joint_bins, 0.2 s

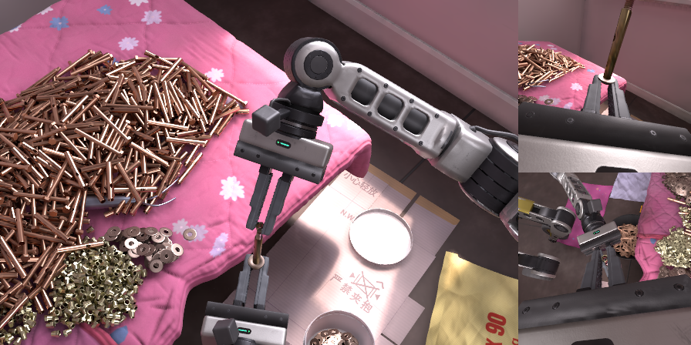R joints 68 29 -44 72 107 -102 -69, 488 -101 282, -28 69 -67, 92 39 2, 10. L joints 22 15 -49 94 64 -10 -37, 489 -98 157, 57 -82 0, -82 -57 0, 12. Torso joints 26. Camera 238 197 972, 37 -42 -83, -72 -69 3

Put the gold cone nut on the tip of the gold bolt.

126 129 128 128 128 129 128 0 128 128 128 128 128 128 128 0 128
